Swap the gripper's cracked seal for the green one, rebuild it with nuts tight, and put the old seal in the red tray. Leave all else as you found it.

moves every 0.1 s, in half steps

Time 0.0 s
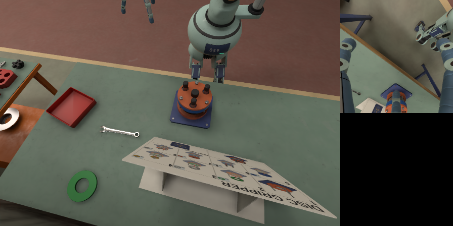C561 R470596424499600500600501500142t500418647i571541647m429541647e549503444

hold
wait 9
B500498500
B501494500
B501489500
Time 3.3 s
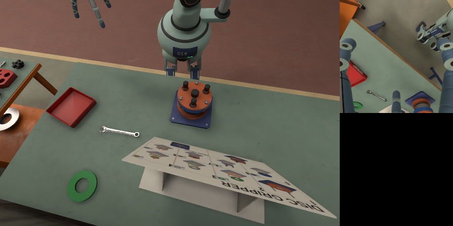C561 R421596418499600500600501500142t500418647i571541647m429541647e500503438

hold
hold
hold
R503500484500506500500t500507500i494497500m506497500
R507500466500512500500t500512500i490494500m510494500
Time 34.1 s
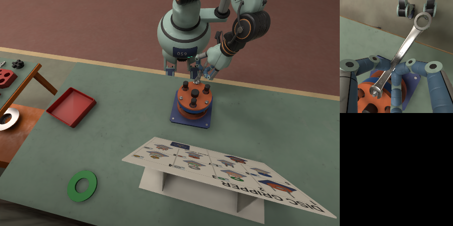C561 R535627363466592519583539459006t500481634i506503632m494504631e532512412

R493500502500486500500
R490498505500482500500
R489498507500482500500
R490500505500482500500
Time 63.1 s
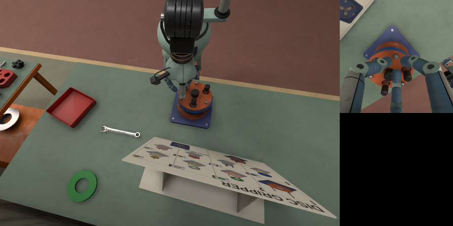C561 R508612329500600499491501600018t500483647i515508647m485509647e516514408

R513506506500500500500
hold
hold
R500524500
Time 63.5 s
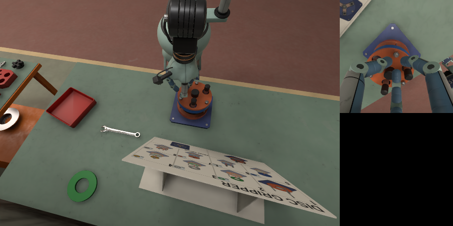C561 R509614330500600499491501600018t500483647i515508647m485509647e517514409

R500548500
R500550500
R500538500
R500520500
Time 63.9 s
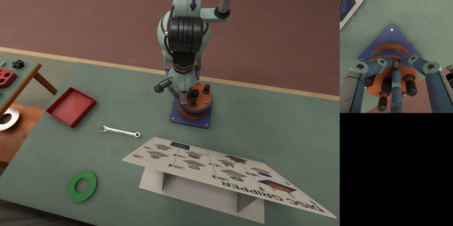C561 R509623330500600499491501600018t500483647i515508647m485509647e517516405

hold
hold
Rt500505500i495498500m504497500
hold
Rt500505500i499500500m505497500
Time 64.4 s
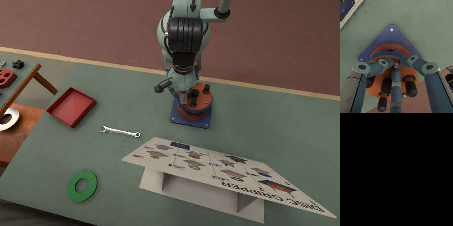C561 R509623330500600499491501600015t500485647i515508647m486508647e517516405

Rt500501500m505498500
Rm506498500
Rt500503498i493497497m504498498
Rt500507497i489494495m506497496
Ri491495496
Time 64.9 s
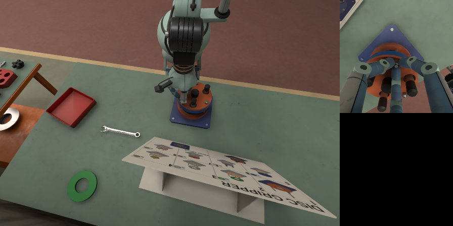C561 R509623330500600499490501600008t500488646i511506646m490506647e517516405

R500502500500492500500t500505498i496497498
R500502500500456500500i496497498m506496496
R500502500500418500500m505496497
R500502500500400500500
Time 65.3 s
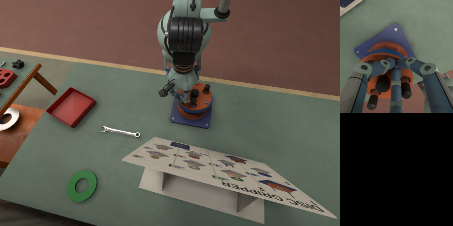C561 R509623330500600499469501595006t500489646i509506646m491505646e517516405

R500502500500396500500m504498498
R500502500500394500500
R500504500500394500500
R500504500500396500500
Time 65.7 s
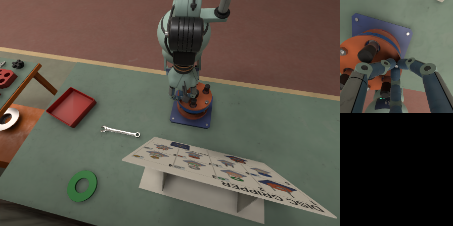C561 R509623330500600499407500537004t500490646i508506645m491503645e517516405

R500504500500394500500i498495499
R500504500500392500500
R500504500500394500500
R500504500500396500500
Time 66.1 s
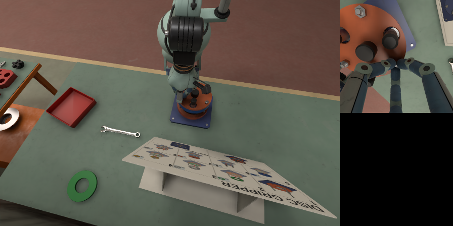C561 R509623329500600499408499460004t500490646i508505645m491503645e517516405

R500506500500396500500
R500506500500394500500
R500506500502394501500
R500506500502394501500
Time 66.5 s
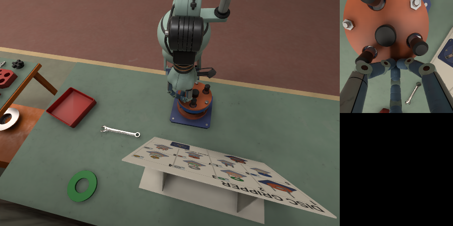C561 R509623329500600499463499407003t500490646i508505645m491503645e517516405

R500506500500394500500
R500506500500394500500
R500506500500394500500
R500506500502396501500
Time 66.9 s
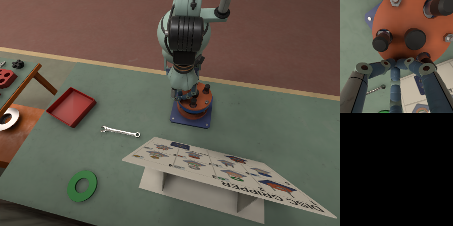C561 R509623329500600498539498408003t500490646i508505645m491503645e517516405

R500506500502394501500i500496498m503500499
R500506500500394500500
R500506500500394500500
R500506500500394500500
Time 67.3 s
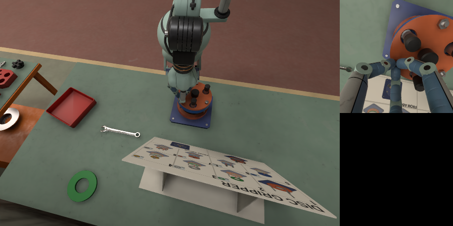C561 R509623329500600499593499462003t500490646i509504644m491504645e517516405

R500506500500394500500
R500506500500394500500i499498500
R500506500500396500500
R500506500499394502500
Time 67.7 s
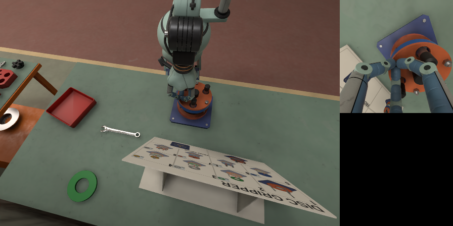C561 R509623329501600499592500539003t500490646i509504644m492504645e517516405

R500506500499394502500t499505498m502499500
R500506500500394500500
R500506500500402500500t500503499i499499500m501499500
R500506500500438500500t500501500i500499500
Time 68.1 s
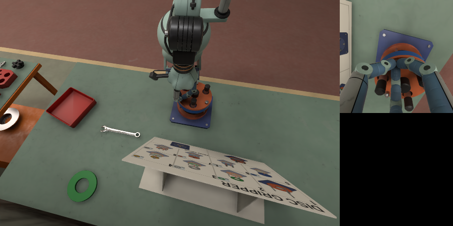C561 R509622329500600499540501592003t500490646i509504645m491504645e517516405

Rt500498500i501500500m499501500
Rt500496500i503501500m497502500
Rt500495500i504502500m496503500
hold
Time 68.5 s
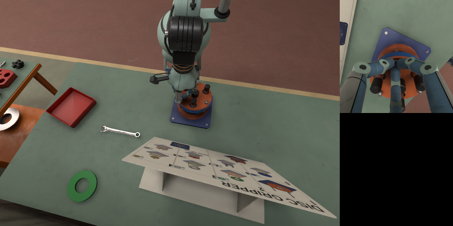C561 R509623329500600499531501595008t500487646i509505644m489504645e517516405

Ri504502501
Ri503501501
hold
Ri501500500
Rt500499500i500501501m499501501
Rt500498500i501501501m498502501
Ri501502501
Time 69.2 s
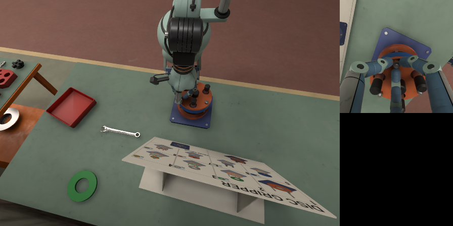C561 R509623329500600499531501595015t500484646i514507646m487507646e517516405

R500500500500506500500i501501501
R500498500500542500500
R500498500500582500500t500500501
R500498500500600500500m499501500
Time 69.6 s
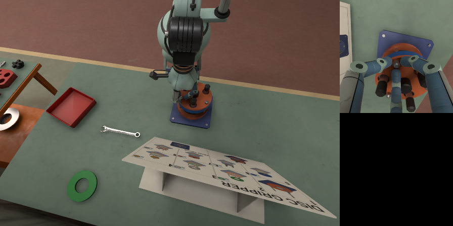C561 R509623329500600499559501581018t500483646i515508647m485508646e517516405

R500498500500604500500
R500500500500604500500
R501500498500604500500
R501502498503604499500i500501500m496499502
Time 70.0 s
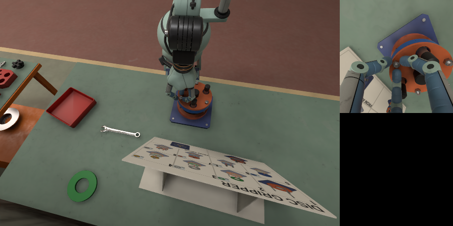C561 R509622329500600498599500517017t500483647i514506646m486509646e517516405

R502502501503604499500
R502500501500604500500i502503501m500500501
R500500500500604500500m501500500
R500500500500606500500i501500500
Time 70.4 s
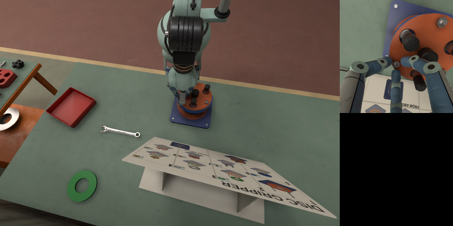C561 R509623330500600499581499442019t500483647i515509647m484509647e517516405

R500500500500604500500
R500500500500604500500
R500500500500602500500
R500500500500604500500
